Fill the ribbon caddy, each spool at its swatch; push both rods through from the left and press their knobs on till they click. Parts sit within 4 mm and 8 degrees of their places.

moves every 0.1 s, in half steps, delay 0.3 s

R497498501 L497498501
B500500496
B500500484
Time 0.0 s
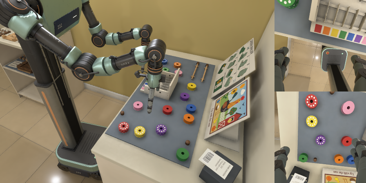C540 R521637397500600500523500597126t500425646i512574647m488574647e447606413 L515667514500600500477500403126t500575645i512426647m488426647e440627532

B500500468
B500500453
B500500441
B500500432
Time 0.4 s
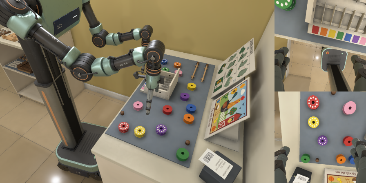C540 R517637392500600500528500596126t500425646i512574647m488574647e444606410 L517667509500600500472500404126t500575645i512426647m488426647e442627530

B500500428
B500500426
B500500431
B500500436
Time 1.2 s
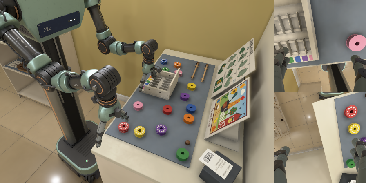C540 R478637352500600500559500581126t500425646i512574647m488574647e417606395 L518667461500600500441500420126t500575645i512426647m488426647e455627509

hold
hold
hold
hold
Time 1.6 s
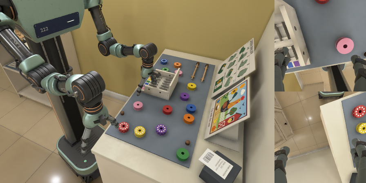C540 R470637347500600500564500577126t500425646i512574647m488574647e411606393 L517667454500600500436500423126t500575645i512426647m488426647e457627503

hold
L498490499498512499500t500492500i500508500m500508500
L500482496497524498500t500488500i500512500m500512500
L504478486495536497500t500489500i500511500m500511500
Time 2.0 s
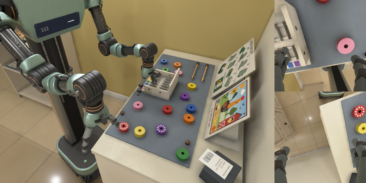C540 R471637347500600500564500577126t500425646i512574647m488574647e411606393 L517667454500600500436500423126t500575645i512426647m488426647e457627504

L505482477493546496500t500491500i500511500m500511500
L506486468493552496500t500493500i500511500m500511500
L508492465494556494500t500494500i500511500m500511500
L509494463494558491500t500494500i500511500m500511500
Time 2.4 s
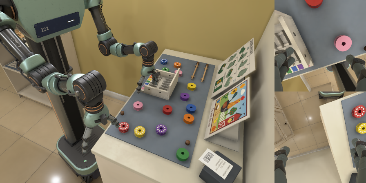C540 R471637347500600500564500577126t500425646i512574647m488574647e411606393 L518664451501600497420499441106t500562646i512439647m488439647e458627502

L508498468494556491500t500494500i500511500m500511500
L508498468494556491500t500493500i500510500m500510500
L507500469494558491500t500492500i500504500m500504500
L507500469495558490500t500491500i500503500m500503500
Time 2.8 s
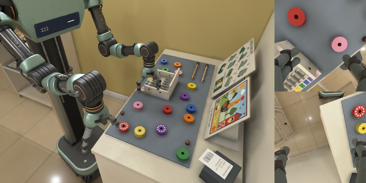C540 R471637347500600500564500577126t500425646i512574647m488574647e411606393 L520663444504600492404501472088t500556646i512451647m488451647e458626499

L508500468496558488500t500498500i500501500m500501500
L507502469496556488500t500496499i500507499m500507499
L506502468496558488500t500500499i500501500m500501500
L506502471495558485500t500496500
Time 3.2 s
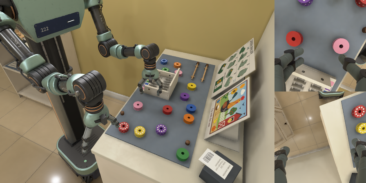C540 R471637347500600500564500577126t500425646i512574647m488574647e411606393 L522664437506599486402508518072t500546646i512458647m488458647e459625494

L507502469495558485500t500497500
L506502471496556483500
L506502471498556485500
L506504471499556483500
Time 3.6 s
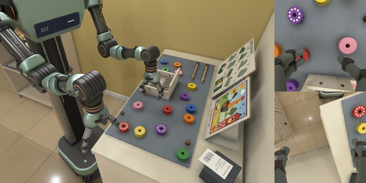C540 R471637347500600500564500577126t500425646i512574647m488574647e411606393 L523664431508598481416517551068t500544645i512460647m488460647e459624492

L508504472497554482500
L508504472497554482500
L508502472498556480500
L506502471499556478500
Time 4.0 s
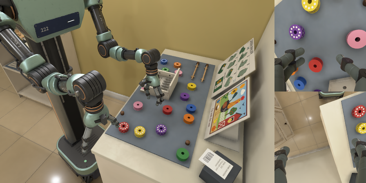C540 R471637347500600500564500577126t500425646i512574647m488574647e411606393 L525666423510596475449527582067t500542645i512459647m488459647e459623489

L506504471499554478500
L507506469499554478500
L507506469499554478500
L507504469500554477500
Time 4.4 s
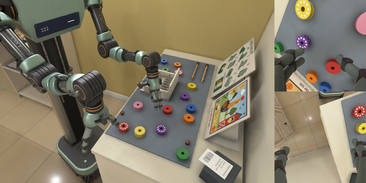C540 R471637347500600500564500577126t500425646i512574647m488574647e411606393 L527667418513595470484532593066t500542645i512459647m488459647e460622487

L506506471501554475500
L507508469501554475500
L507508469501552475500
L508508468501552475500
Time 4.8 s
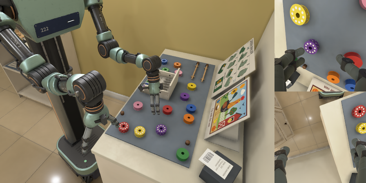C540 R471637347500600500564500577126t500425646i512574647m488574647e411606393 L529668410515592464531530590066t500542645i512459647m488459647e461621484

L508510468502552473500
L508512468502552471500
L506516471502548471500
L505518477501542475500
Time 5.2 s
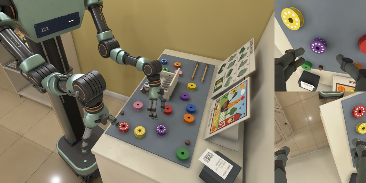C540 R471637347500600500564500577126t500425646i512574647m488574647e411606393 L531671403517590459566520572066t500542645i512459647m488459647e463619481

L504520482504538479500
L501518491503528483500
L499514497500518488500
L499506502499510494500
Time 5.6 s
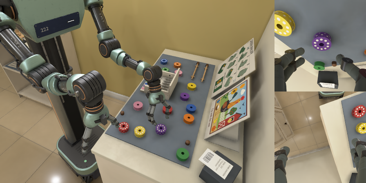C540 R471637347500600500564500577126t500425646i512574647m488574647e411606393 L533674398519587455586507550066t500542645i512459647m488459647e463617479

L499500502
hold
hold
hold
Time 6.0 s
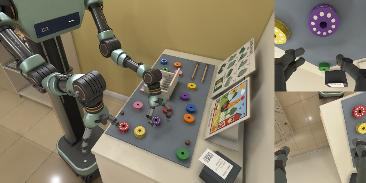C540 R471637347500600500564500577126t500425646i512574647m488574647e411606393 L533677397520586453592500539067t500542645i512459647m488459647e464617479

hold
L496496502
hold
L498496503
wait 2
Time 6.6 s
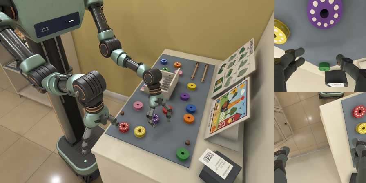C540 R471637347500600500564500577126t500425646i512574647m488574647e411606393 L533677396520586453592500539067t500542645i512459647m488459647e464617479

B500500499
B500500490
B500500473
B500500454
B500500441
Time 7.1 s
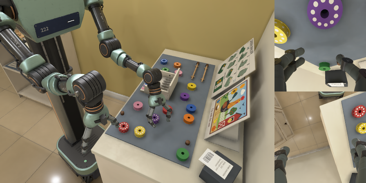C540 R470637346500600500564500577126t500425646i512574647m488574647e410606393 L532677395519586453592500538067t500542645i512459647m488459647e464617479

B500500438
B500500442
B500500452
B500500470
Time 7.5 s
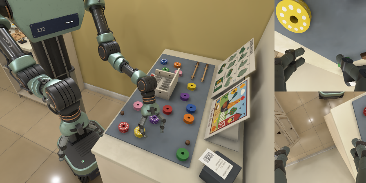C540 R452637336500600500574500568126t500425646i512574647m488574647e401606391 L520677377513586451597500526066t500542645i512459647m488459647e463617470

L501498506
L501498506500500500500
hold
hold
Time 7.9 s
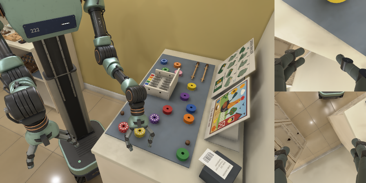C540 R433637329500600500581500559126t500425646i512574647m488574647e388606389 L506677362507586450599500515066t500542645i512459647m488459647e461617459

hold
hold
L493480512500504500500
L486464527500506500500
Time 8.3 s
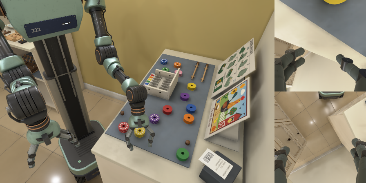C540 R434637330500600500581500559126t500425646i512574647m488574647e388606389 L507677363508586450599500515066t500542645i512459647m488459647e461617460

L474464550500510500500
L461474570499514502500
L452486585499518502500
L447494592500518500500
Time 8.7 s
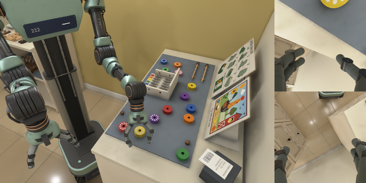C540 R434637330500600500581500559126t500425646i512574647m488574647e388606389 L504671367506586450599500511066t500542645i512459647m488459647e458620464

L445502596500518500500
L447508592500518500500
L452516581500516500500
L463522564500514500500
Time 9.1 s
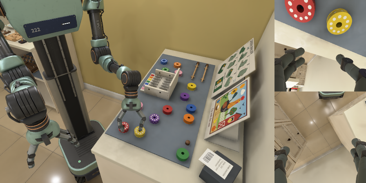C540 R434637330500600500581500559126t500425646i512574647m488574647e388606389 L494670386499586449600500498067t500542645i512459647m488459647e448628480

L476528542500510500500
L487528520
L496520507502502501500
hold
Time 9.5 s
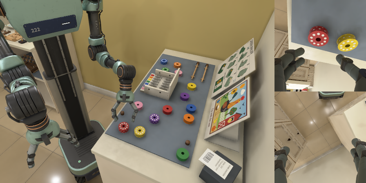C540 R434637330500600500581500559126t500425646i512574647m488574647e388606389 L486674399494586449599500488067t500542645i512459647m488459647e442630493

hold
hold
L498516503
L498534503498500499500t500499500i500501500m500501500
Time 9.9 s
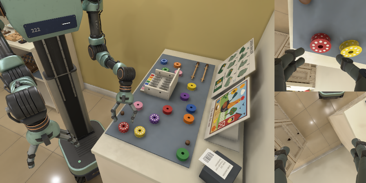C540 R434637330500600500581500559126t500425646i512574647m488574647e388606389 L486677400493586450599500487067t500542645i512459647m488459647e442630494

L498542503
L499538502i500500499m500500499
L499530502t500496500i500503500m500503500
L499520502t500497500i500503500m500503500
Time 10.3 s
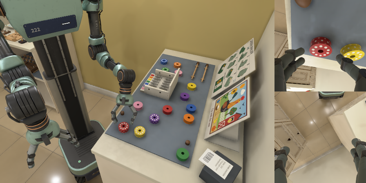C540 R434637330500600500581500559126t500425646i512574647m488574647e388606389 L486682400494586450599500487066t500542645i512459647m488459647e442630494

L499510502t500489500i500511500m500511500
Lt500488500i500512500m500512500
Lt500496500i500504500m500503500
Lt500498499i500502500m500502499
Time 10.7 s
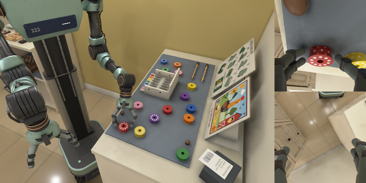C540 R434637330500600500581500559126t500425646i512574647m488574647e388606389 L486687400493586449599500487058t500538646i512462646m488463647e443630495

Lt500494498i500502499m500507498
L501500503t500490497i500505499m500510498
L499486502t500491498i500506499
L501466503502498501500t500490498i500507499m500512498
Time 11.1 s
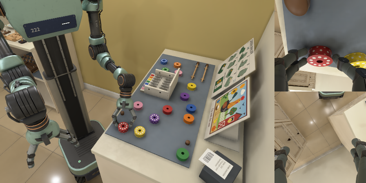C540 R434637330500600500581500559126t500425646i512574647m488574647e388606389 L486687400493586449599500487051t500534645i512465646m488466646e443630494

L503444502504492509500i500507499
L511430502506484518500t500490498
L521424504509478527500i500505500
L531426507512474533500
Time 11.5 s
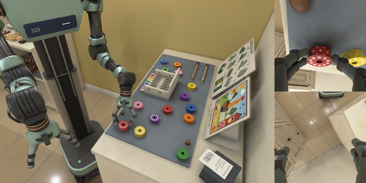C540 R434637330500600500581500559126t500425646i512574647m488574647e388606389 L486682401492587451599503490048t500532645i512470645m488466646e444630494

L535436508512476531500
L532448508509480527500
L522462507506486520500
L513472506505490515500
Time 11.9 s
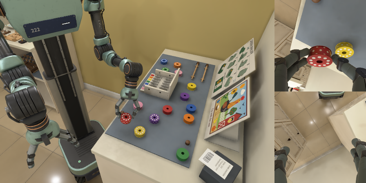C540 R434637330500600500581500559126t500425646i512574647m488574647e388606389 L492667401483588455597523508047t500532645i512470646m488466646e456629492

L505482503
hold
L497498501500500500500
hold
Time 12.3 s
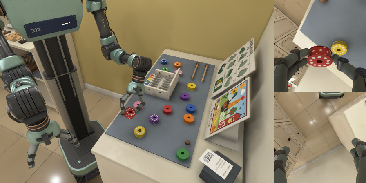C540 R434637330500600500581500559126t500425646i512574647m488574647e388606389 L495661402476587457593533516047t500532645i512470646m488466646e464628491

B500500501
B501503508
B501509520
B502516536
B503522549
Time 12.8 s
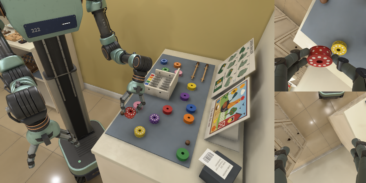C540 R435637330500600500580500559126t500425646i512574647m488574647e389606389 L496661403477587457593533517047t500532645i512470646m488466646e464628492

B503526561
B503530570
B503532575
B504533576
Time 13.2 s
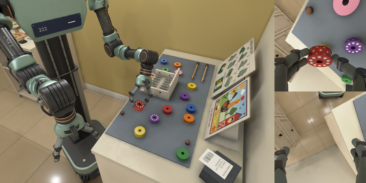C540 R461637342500600500572500569126t500425646i512574647m488574647e408606395 L512661422482587454590533529047t500532645i512470646m488466646e469628506

B503532575
B503530570
B503527563
B503521551
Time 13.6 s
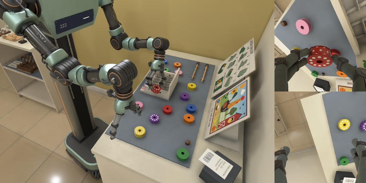C540 R497637365500600500558500582126t500425646i512574647m488574647e431606405 L531661454491587451582534545047t500532645i512470646m488466646e472628525

B502517540
B501511526
hold
hold
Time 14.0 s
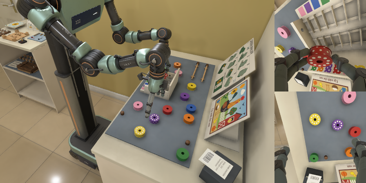C540 R526637394500600500542501591126t500425646i512574647m488574647e456606422 L544662487500587450573534560047t500532645i512470646m488466646e472628548

hold
hold
hold
hold
